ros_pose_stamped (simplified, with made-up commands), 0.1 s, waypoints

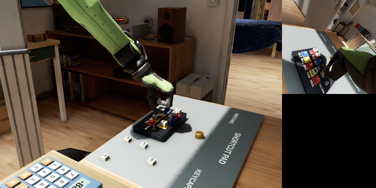R 297 -527 84, 0 -6 -100, 88 -47 2, 6, tips 15 32 124, 15 61 125, 6 44 68, -10 41 60. Base. Camera -91 -1170 445, 41 83 -37, 90 -44 0
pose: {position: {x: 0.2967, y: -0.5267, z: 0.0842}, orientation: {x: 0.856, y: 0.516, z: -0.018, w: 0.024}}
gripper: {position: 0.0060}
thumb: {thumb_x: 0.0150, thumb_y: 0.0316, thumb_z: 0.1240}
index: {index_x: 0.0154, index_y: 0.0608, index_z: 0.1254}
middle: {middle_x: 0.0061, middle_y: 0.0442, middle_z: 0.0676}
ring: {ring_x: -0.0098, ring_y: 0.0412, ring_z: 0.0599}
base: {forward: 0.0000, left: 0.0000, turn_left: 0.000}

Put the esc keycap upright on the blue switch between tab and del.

pose: {position: {x: 0.3048, y: -0.5235, z: 0.0834}, orientation: {x: 0.875, y: 0.482, z: -0.020, w: 0.050}}
gripper: {position: 0.0000}
thumb: {thumb_x: 0.0157, thumb_y: 0.0365, thumb_z: 0.1229}
index: {index_x: 0.0161, index_y: 0.0557, index_z: 0.1241}
middle: {middle_x: 0.0060, middle_y: 0.0441, middle_z: 0.0672}
ring: {ring_x: -0.0098, ring_y: 0.0412, ring_z: 0.0600}
base: {forward: 0.0001, left: 0.0000, turn_left: 0.000}
